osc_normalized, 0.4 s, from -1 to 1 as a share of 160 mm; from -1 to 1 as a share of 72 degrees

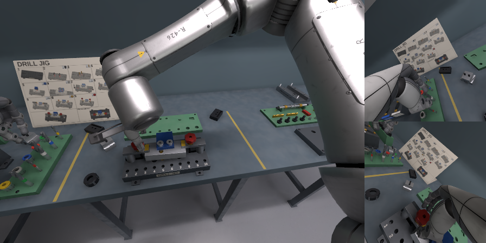R 452 87 115, 0 -2 -100, 93 36 0, 47, tips 13 19 134, 26 82 135, 7 82 135, -11 43 71. L 462 380 192, 0 0 -100, -97 -23 0, 6, tips 16 -34 134, 17 -67 135, 7 -47 80, -11 -43 71. Base. Head -9 41. Camera 137 -11 465, 74 -12 -66, -16 -99 0

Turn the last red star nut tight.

[0.005, 0.008, 0.001, -0.001, -0.003, 0.431, 0.28, 0.007, 0.024, 0.000, 0.000, -0.031, 0.000, 0.001, -0.028, 0.002, 0.000, 0.000, 0.000, 0.001, -0.003, 0.000, 0.000, 0.000, 0.000, 0.88, 0.000, 0.000, 0.000, 0.000, 0.000, 0.000, 0.000, 0.000, 0.000, 0.000, 0.000, 0.000, 0.000, 0.000, 0.000, 0.000, 0.000]
